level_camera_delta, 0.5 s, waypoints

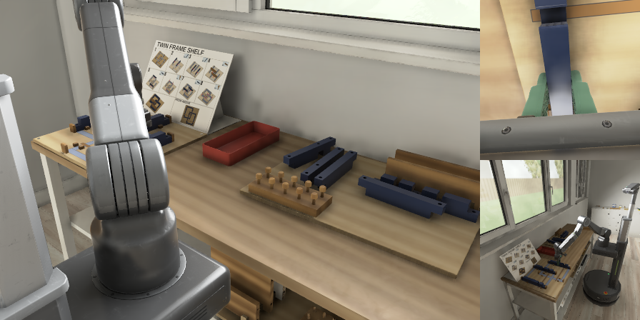R -327 566 1244, 0 100 0, -77 0 64, 24. Base. Camera 609, 0 44 90, 100 0 0

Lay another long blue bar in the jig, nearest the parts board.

R500500500500500500515 B500500500
